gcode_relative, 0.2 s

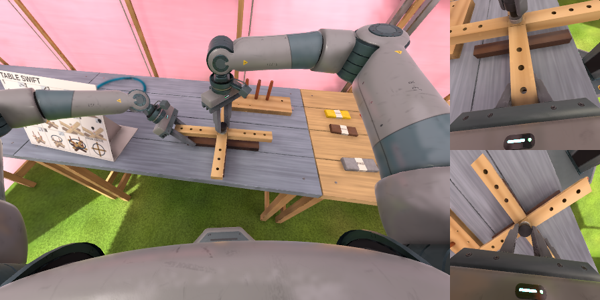R 544 -9 124, 0 0 -100, -63 77 0, 34. L 562 122 22, -9 -64 -76, -99 14 0, 40. Base. Camera 127 -2 578, 56 -2 -83, -4 -100 0

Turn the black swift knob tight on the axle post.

T1 G91 G1 X0.0 Y0.1 Z-0.3 A-0.1 B0.0 C-22.4 S1.0
T2 G91 G1 X0.0 Y0.0 Z0.0 A0.0 B0.0 C0.0 S0.0
